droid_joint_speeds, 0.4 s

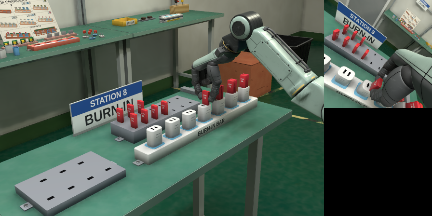R joints 17 -5 133 -3 -91 4, 487 -116 113, 0 0 -100, 93 -38 0, 11, tips 19 34 148, 21 76 150, 8 54 76, -14 52 67. Torso joints 677. Camera 119 976 540, 40 -84 -38, -91 -42 -3

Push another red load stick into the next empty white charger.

[0.00, 0.02, 0.03, 0.00, -0.05, 0.00, 0.85, 0.000, -0.010, 0.000, -0.003, 0.016, 0.001, 0.000, 0.000, 0.003, 0.000, -0.003, 0.003, 0.001]
